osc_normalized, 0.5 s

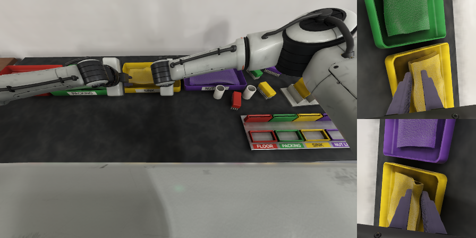R 597 45 39, 68 1 -73, -73 -1 -68, 21. L 593 237 41, 68 1 -73, 73 1 68, 21. Base. Head 0 60. Camera 137 0 465, 50 0 -87, 0 -100 0

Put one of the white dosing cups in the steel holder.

[-0.168, -0.002, 0.204, 0.002, 0.005, 0.003, 0.67, -0.171, 0.001, 0.206, 0.000, 0.000, 0.000, 0.68, 0.000, 0.000, 0.000, 0.000, 0.000]
